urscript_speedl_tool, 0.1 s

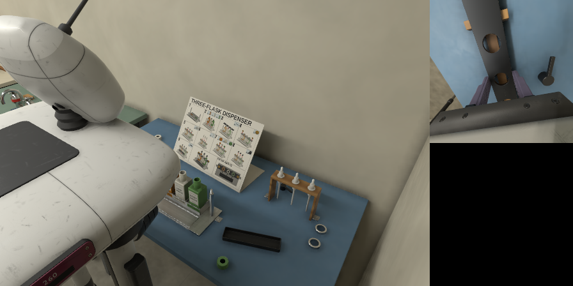R -504 827 1040, 0 100 -1, 59 1 81, 47. Base. Camera 852, -1 56 83, 100 1 0

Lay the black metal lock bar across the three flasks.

speedl(in_tool([-0.010, 0.001, -0.135, 0.00, 0.00, 0.00]), a=5)
rq_move(168)
set_base([0.000, 0.000, 0.00])
